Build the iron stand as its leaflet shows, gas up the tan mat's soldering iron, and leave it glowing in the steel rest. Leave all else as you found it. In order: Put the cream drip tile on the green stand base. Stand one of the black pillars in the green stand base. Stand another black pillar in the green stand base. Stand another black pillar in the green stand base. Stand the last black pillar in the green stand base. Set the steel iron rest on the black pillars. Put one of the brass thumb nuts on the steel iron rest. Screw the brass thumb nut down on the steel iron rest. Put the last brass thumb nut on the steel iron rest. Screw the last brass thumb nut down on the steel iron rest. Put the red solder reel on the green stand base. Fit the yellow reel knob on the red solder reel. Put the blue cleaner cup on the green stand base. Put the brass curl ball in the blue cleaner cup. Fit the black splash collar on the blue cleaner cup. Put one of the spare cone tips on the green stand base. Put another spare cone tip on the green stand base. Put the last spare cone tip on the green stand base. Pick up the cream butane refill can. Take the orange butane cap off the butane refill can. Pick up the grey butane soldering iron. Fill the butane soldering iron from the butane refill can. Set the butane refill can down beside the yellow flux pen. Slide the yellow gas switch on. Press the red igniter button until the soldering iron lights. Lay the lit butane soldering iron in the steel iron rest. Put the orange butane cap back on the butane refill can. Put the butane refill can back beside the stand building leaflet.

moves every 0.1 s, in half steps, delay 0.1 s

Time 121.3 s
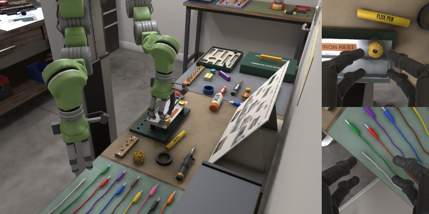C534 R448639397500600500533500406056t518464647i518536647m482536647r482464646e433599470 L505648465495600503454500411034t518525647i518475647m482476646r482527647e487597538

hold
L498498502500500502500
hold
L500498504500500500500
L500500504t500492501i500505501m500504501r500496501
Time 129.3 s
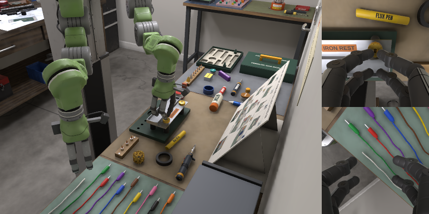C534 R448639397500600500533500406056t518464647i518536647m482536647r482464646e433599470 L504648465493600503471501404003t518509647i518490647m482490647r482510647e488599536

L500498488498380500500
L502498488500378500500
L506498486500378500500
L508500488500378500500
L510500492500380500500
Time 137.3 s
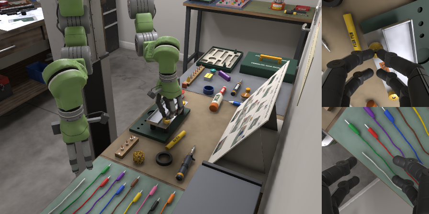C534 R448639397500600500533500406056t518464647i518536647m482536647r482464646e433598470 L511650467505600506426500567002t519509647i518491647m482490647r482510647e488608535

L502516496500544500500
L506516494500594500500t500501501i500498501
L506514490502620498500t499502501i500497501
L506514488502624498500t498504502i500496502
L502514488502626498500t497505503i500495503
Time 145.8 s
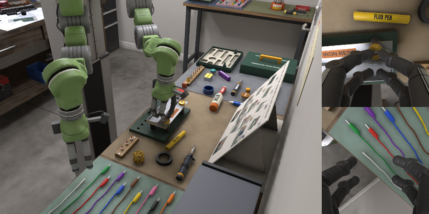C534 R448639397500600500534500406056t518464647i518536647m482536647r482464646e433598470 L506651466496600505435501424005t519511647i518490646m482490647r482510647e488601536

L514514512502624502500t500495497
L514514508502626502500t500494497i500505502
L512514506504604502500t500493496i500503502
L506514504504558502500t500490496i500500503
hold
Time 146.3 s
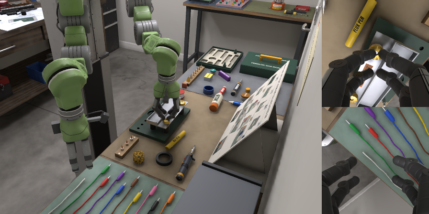C534 R448639398500600500533500406056t518464647i518536647m482536647r482464646e433598470 L509651467502600506401501514003t518512647i518493646m482490647r482510647e488597537

hold
L498502506
L496490506504494502500
L492490504502454502500t500503502i500497499
L488494502500410502500t500505502i500497498
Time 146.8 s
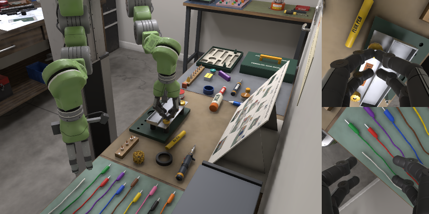C534 R448639397500600500533500406056t518464647i518536647m482536647r482464646e433598470 L508649467500600508400500502000t518505645i518491649m482490647r482510647e488596537

L484498500500384500500i500499498
L484498498500378500500
L486498492500378500500
L488500490500378500500
L492498486500378500500
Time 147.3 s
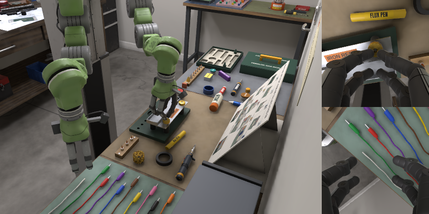C534 R448639397500600500533500406056t518464647i518536647m482536647r482464646e433598470 L505649466494600504451500413004t518510647i518490647m482490647r482510647e488601536

L496500488500378500500
L500500488498378500500
L502500488498378500500
L506498488500378500500
L508498488500378500500
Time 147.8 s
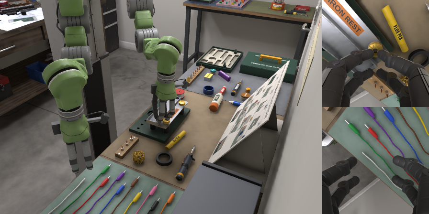C534 R448639397500600500533500406056t518464647i518536647m482536647r482464646e433598470 L505649461494600496555500417004t518510647i518490647m482490647r482510647e488605536

L512498492500378500500
L514498496498378500500
L514500498498378500500
L514500502500378500500
L514500506500378500500
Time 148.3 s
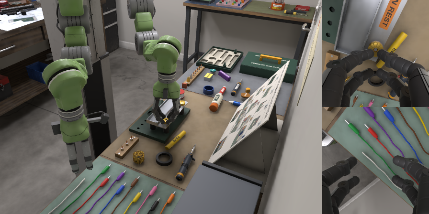C534 R448639397500600500533500406056t518464647i518536647m482536647r482464646e433598470 L509649459501600492599500512004t518510647i518490647m482490647r482510647e488608536

L514498508500380500500
L512498512500380500500
L512498514500378500500
L508500516498378500500
L504500518498378500500
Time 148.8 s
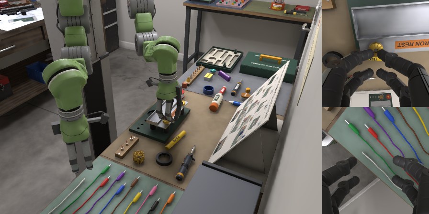C534 R448639397500600500533500406056t518464647i518536647m482536647r482464646e433598470 L512649462507600497535500594004t518510647i518490647m482490647r482510647e488608535

L500500520500378500500
L498498520500378500500
L494498518500380500500
L490500516500386500500
L492512510500428500500
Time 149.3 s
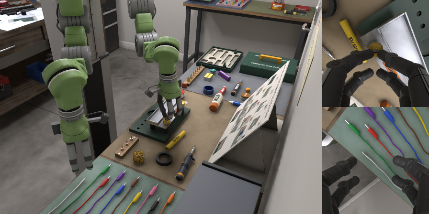C534 R448639397500600500533500406056t518464647i518536647m482536647r482464646e433598470 L512649466507600505441500581004t518510647i518490647m482490647r482510647e488609535

L498522504500480500500
L504516496500544500500
L508514494500594500500
L508514490502618500500t501498501i500499501
L506514488502624498500
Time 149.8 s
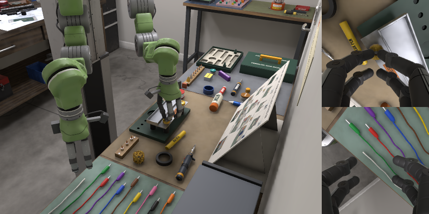C534 R448639398500600500534500406056t518464647i518536647m482536647r482464646e433598470 L512651465506600502459501591003t519510646i518491646m482490647r482510647e488609535

L502514488502626498500t501499502i500498502
L498514490500626496500t499500502i500497502
L496514490500624496500t497501502
L492516490500624498500
L490516492500624498500
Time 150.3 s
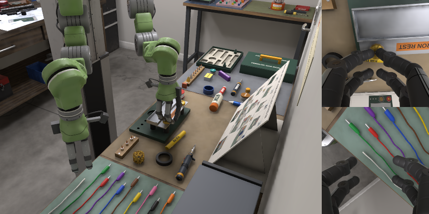C534 R448639398500600500533500406056t518464647i518536647m482536647r482464646e433598470 L511650461505600495563500578001t520507647i518491647m482490647r482510647e488609535

L488516494498626498500
L486516498498626498500
L486516502498624498500t499506500i500500499
L486514506498624498500t499509500
L488514508498624500500t500512499
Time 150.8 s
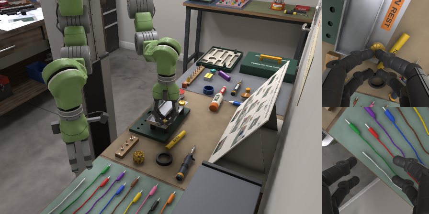C534 R448639397500600500533500406056t518464647i518536647m482536647r482464646e433598470 L506651460498600493595500469002t518507645i518490645m482490647r482510647e488607536

L490512512498626500500t500513501i500501502
L494512516498626500500t500510502
L496512518498626500500t500500502i500506502
L500514520498626500500t500493501i500509501
L502514520500626500500t500491500i500510501
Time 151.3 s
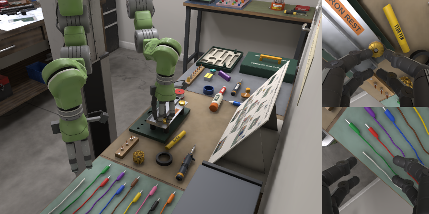C534 R448639398500600500534500406056t518464647i518536647m482536647r482464646e433598470 L504650463493600499515500401012t518517647i518488647m482490647r482510647e488605536

L506516518500626502500i500512500
L508516514500626502500t500496500i500511498
L510518514500628502500t500498500i500512495
L512518510500628504500i500506496
L516516506500628504500i500502497
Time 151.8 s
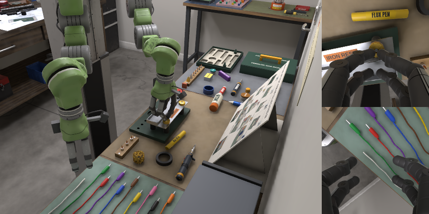C534 R448639398500600500534500406056t518464647i518536647m482536647r482464646e433598470 L506650468497600506426501433002t518510647i518492647m482490647r482510647e488601536

L516514504502626502500i500498497
L514512504502618502500t501505502i500495498
L508512506502576502500t501508503i500496500
L502510508502532500500t502513505i500499502
Lt501516506
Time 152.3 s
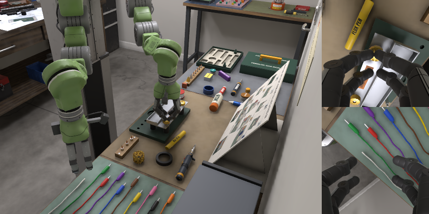C534 R448639397500600500533500406056t518464647i518536647m482536647r482464646e433598470 L509651467502600506401501515000t519506645i518490645m482490647r482510647e488598537

Lt500519506i500501503
L496508506t499521506i500501503
L496498508t498521506i500499503
L494488508504494502500t497516505i500497503
Re500502500 L490488506502460502500t498496500i500495502e500486496
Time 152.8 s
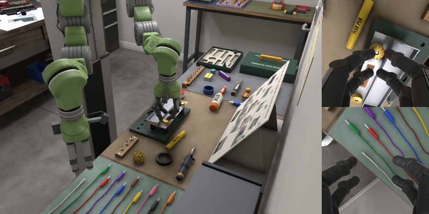C534 R448639397500600500533500406056t518464647i518536647m482536647r482464646e433598470 L509650468501600507401500514020t518526651i518491649m482490647r482510647e488597537

L488494502500420500500t500485496i500498499
L486500502500400500500t501485496i500500498
L486500498500396500500i500502498
L488498494500394500500t501496499
L490498492500394500500
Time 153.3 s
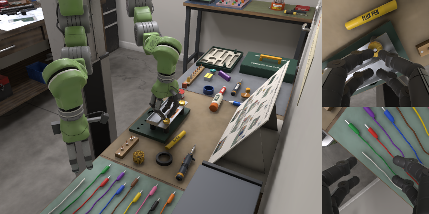C534 R448639397500600500533500406056t518464647i518536647m482536647r482464646e433598470 L506649467495600506424500435005t518511647i518490647m482490647r482510647e488599537

L492498490500394500500
L492500490500394500500
L496500490500394500500
L498502490498402500500
L500512494498436500500
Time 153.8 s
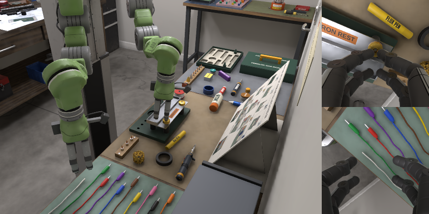C534 R448639397500600500533500406056t518464647i518536647m482536647r482464646e433598470 L504649463492600499508500400003t518510647i518490647m482490647r482510647e488603536

L498522500500482500500
L498522508500538500500
L500524516500582500500t500501500i500501500
L502526518502604500500t499503500i500502500
L506528518502610502500t499505501i500502501
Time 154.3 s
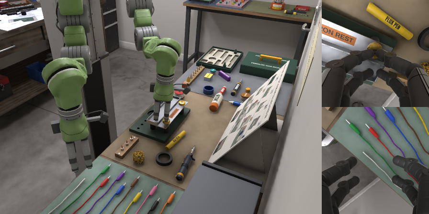C534 R447639398500600500534500406056t518464647i518536647m482536647r482464646e433598470 L504651465494600501473499404001t519507645i518490645m482490647r482510647e488602536

L508528516504612502500t498508502i500502502
L512530514504610502500t498511504i500504503
L514530510504610504500t497512505i500506502
L512528510506610504500
L510530508506612504500t501502503i500495502
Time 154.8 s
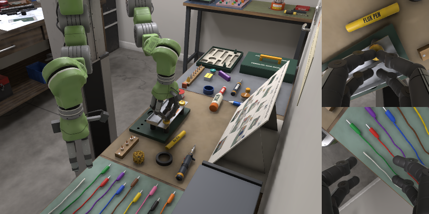C534 R448639398500600500534500406056t518464647i518536647m482536647r482464646e433598470 L507651467499600505409501458000t518508645i518494645m482490647r482510647e488600537

L506530506508606504500t502502503i500490503
L502530508508568502500t503503504i500485503
L498526508508528502500t503508506i500484505
L498506508506508502500t502514507
L500486508t501521507i500491505
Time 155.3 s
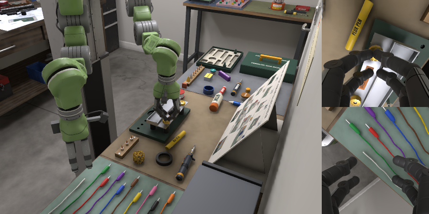C534 R447639398500600500533500406056t518464647i518536647m482536647r482464646e433598470 L509651467502600505401501515000t520502645i518489645m482490647r482510647e488597537

L500486506
Lt497499497i500510498
L498494504t498490495
hold
L496498504500492500500t500496499
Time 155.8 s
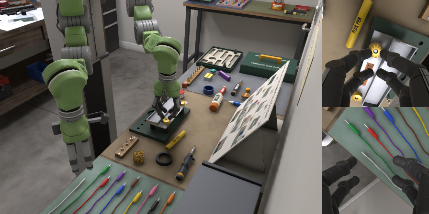C534 R448639397500600500533500406056t518464647i518536647m482536647r482464646e433598470 L509649468501600507401500516008t518512647i518488648m482490647r482510647e488596537

L492500502500452500500i500501499
L488500500500408500500
L486500498500384500500
L486498496500380500500
L486498494500380500500
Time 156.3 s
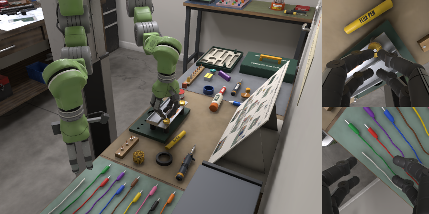C534 R448639397500600500533500406056t518464647i518536647m482536647r482464646e433598470 L506649467496600506418500443004t518510647i518490646m482490647r482510647e488599536

L488500492500380500500
Re500502498 L492500490500380500500e502510500
L496500488498378500500
L500500486498378500500
L502500486500380500500
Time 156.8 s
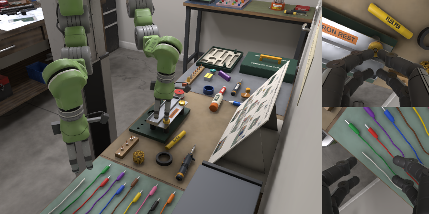C534 R448639397500600500533500406056t518464647i518536647m482536647r482464646e433599470 L504649464493600500502500400004t518510647i518490646m482490647r482510647e488602537

L504498488500380500500
L508498490500378500500
L512498492498378500500
L514500494498378500500
L514500498500380500500
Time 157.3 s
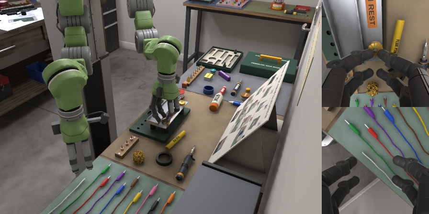C534 R448639397500600500533500406056t518464647i518536647m482536647r482464646e433599470 L507649460497600493589500455004t518510647i518490646m482490647r482510647e488605536

L514502502500388500500
L508512502500428500500
L502520502500480500500
L492516504500542500500
L486514506500592500500
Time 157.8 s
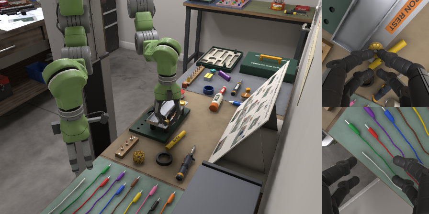C534 R448639397500600500533500406056t518464647i518536647m482536647r482464646e433599470 L509651459501600492600499506003t519509646i518491646m482490647r482510647e488607536

L484512508500618500500t499501501i500500501
L484512510500624502500t498503502i500499502
L488514514500624502500t497505503i500498503
L492518518500624500500t497507503i500498504
L496520522500624500500t498509503
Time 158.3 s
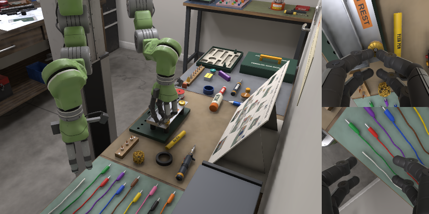C534 R447639397500600500533500406056t518464647i518536647m482536647r482464646e433599470 L504651461494600496554500416002t517508647i518490647m482490647r482510647e488605536

L500524522500624500500
L506528524500624502500t502498499i500500499
L512530522502624502500
L518530518502626502500t502495498i500498499
L518528516502626502500t502494498i500495503
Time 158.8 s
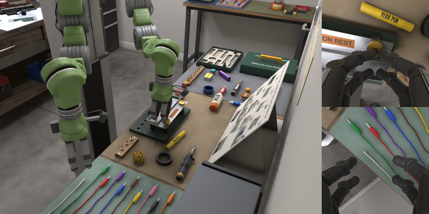C534 R447639398501600500533500406056t518464647i518536647m482536647r482464646e433599470 L504652465495600503450500413002t518511647i518494643m482490647r482510647e488601536

L518526518502624502500t502494498i500493505
L520524516502624500500t502493498i500497504
L524524510504624500500t500493499i500499504
L524524504506616500500t497496500
L518526502506576502500t493498501
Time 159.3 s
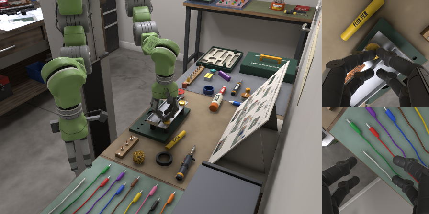C534 R447639398501600500534499406056t518464647i518536647m482536647r482464646e433599470 L507652468501600505400501492000t522508646i518493644m482491647r482510647e487599537

L512524500506532502500
L506506498
L506486498
L504484498t501502500i500495502
L504486500t504503499i500494502
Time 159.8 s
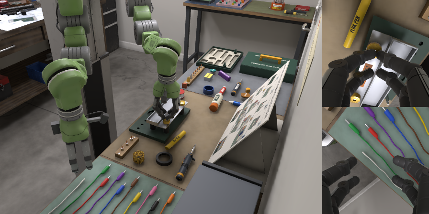C534 R448639397500600500533500406056t518464647i518536647m482536647r482464646e433599470 L509649467501600508401500515000t516508647i518492647m482490647r482510647e488596537

Lt503503500i500497501
Lt501501500i500500499
L496498506t499499500i500501499
hold
hold
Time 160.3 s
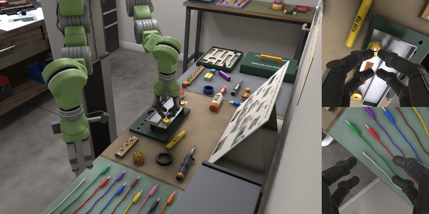C534 R448639398500600500533500406056t518464647i518536647m482536647r482464646e433599470 L509649468501600508401500516004t518510647i518490647m482490647r482510647e488595537

hold
L498500502
hold
hold
hold
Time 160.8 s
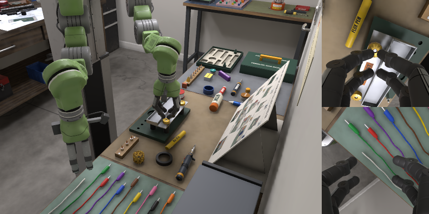C534 R448639397500600500533500406056t518464647i518536647m482536647r482464646e433599470 L509649468501600508401500516004t518510647i518490647m482490647r482510647e488595537

L502496516498496500500t500505500i500495500m500495500r500505500
L506492534498490500500t500511500i500489500m500489500r500511500
L514490564498478500500t500516500i500484500m500484500r500516500
L520492590498466500500t500517500i500482500m500482500r500518500
L524494614498458500500t500513500i500486500m500486500r500515500
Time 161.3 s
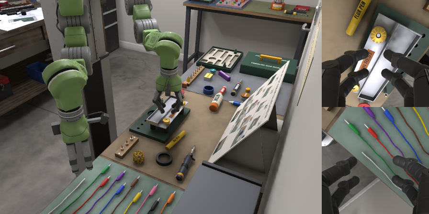C534 R448639397500600500533500406056t518464647i518536647m482536647r482464646e433599470 L511648477500600506400500505028t518523647i518478647m482479647r482521647e487597543

L526496626496452500500
L526500628496450500500
L526504628498450498500
L526512626500452498500
L526522624500452498500
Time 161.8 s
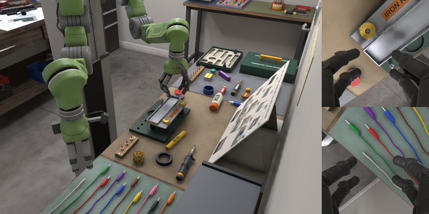C534 R448639397500600500533500406056t518464647i518536647m482536647r482464646e433599470 L518647508499600502407500463049t518533647i518467647m482468647r482533647e480602569

L524534614498456498500
L520542602498462498500
L514536576500472498500
L510526550502480498500
L506514524
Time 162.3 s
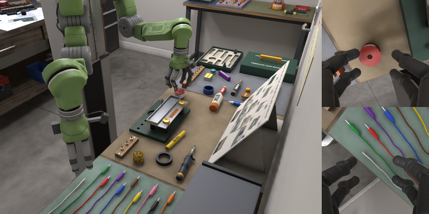C534 R448639397500600500533500406056t518464647i518536647m482536647r482464646e433599470 L524656534500600499426500433050t518533647i518467647m482467647r482533647e466605584

hold
L500500502
hold
hold
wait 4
L502508500e502516498
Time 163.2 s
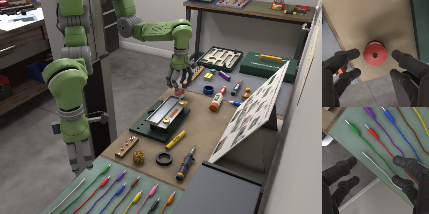C534 R448639397500600500533500406056t518464647i518536647m482536647r482464646e433599470 L524657535500600500426500433050t518533647i518467647m482467647r482533647e466605584

L502518500e502520498
L500528500e500514500
L500534500
L500538500498498500500
L500534500
